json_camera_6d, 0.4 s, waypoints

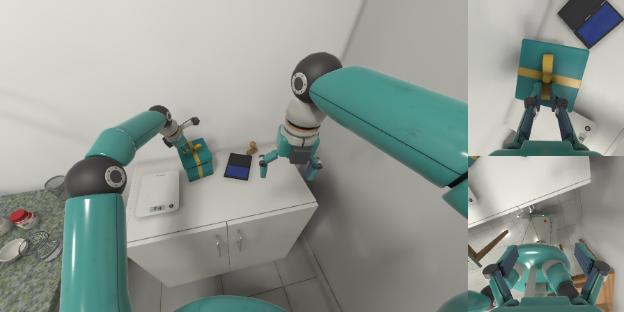R 125 47 443, 0 70 71, 100 5 -5, 96. L -200 -30 786, 15 40 90, 56 72 -41, 15. Camera 700, 0 -70 -71
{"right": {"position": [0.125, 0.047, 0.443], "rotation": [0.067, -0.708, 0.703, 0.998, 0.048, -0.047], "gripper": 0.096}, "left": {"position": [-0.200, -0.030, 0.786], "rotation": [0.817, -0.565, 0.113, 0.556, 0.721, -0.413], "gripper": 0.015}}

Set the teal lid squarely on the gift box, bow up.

{"right": {"position": [0.125, 0.047, 0.443], "rotation": [0.067, -0.709, 0.702, 0.998, 0.048, -0.047], "gripper": 0.096}, "left": {"position": [-0.199, -0.023, 0.803], "rotation": [0.817, -0.565, 0.113, 0.556, 0.721, -0.413], "gripper": 0.009}}
